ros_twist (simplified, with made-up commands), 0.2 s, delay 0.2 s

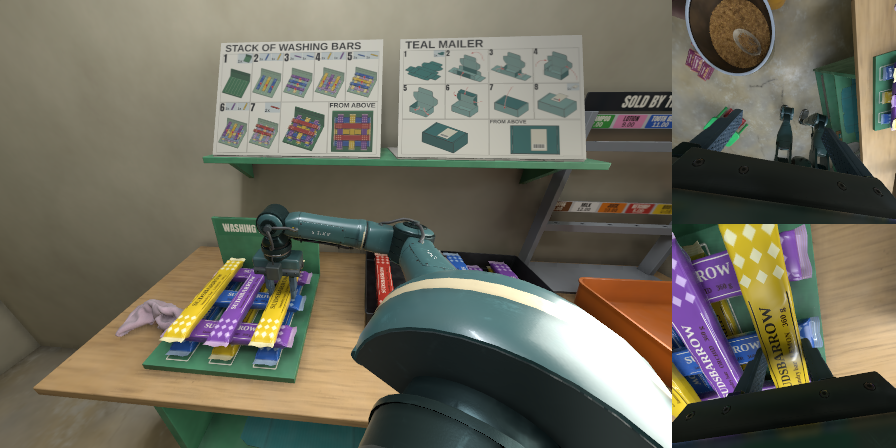R 454 -363 88, 1 0 -100, -87 -49 -1, 47. L 423 228 361, 0 0 -100, 0 -100 0, 110. Base. Head -55 26. Camera 82 -75 507, 52 -74 -44, -82 -57 0

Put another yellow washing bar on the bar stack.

right_twist: {linear: {x: 0.001, y: 0.001, z: -0.018}, angular: {x: -0.03, y: -0.02, z: 0.00}}
right_gripper: {position: 0.059}
left_twist: {linear: {x: 0.000, y: 0.000, z: 0.000}, angular: {x: 0.00, y: 0.00, z: 0.00}}
left_gripper: {position: 0.110}
cmd_vel: {linear: {x: 0.000, y: 0.000}, angular: {z: 0.00}}
head: {pan: 0.00, tilt: 0.00}
